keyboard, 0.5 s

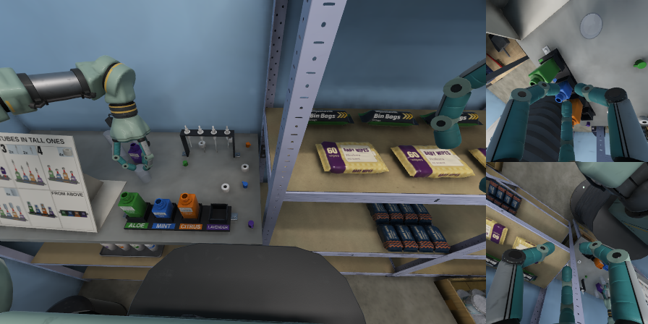R 227 129 118, 0 100 0, -100 0 -5, 45, tips 0 -31 147, 26 15 146, -26 15 146. L -302 437 365, 0 95 -33, 2 33 95, 27, tips 0 22 145, 18 -11 144, -19 -11 144. Base. Camera 1444, 0 76 65, 100 0 0

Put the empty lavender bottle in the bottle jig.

L> a73 f12 w105 i11 l1 z9 thumb 0 5 2 index 6 -4 3 middle -6 -3 3
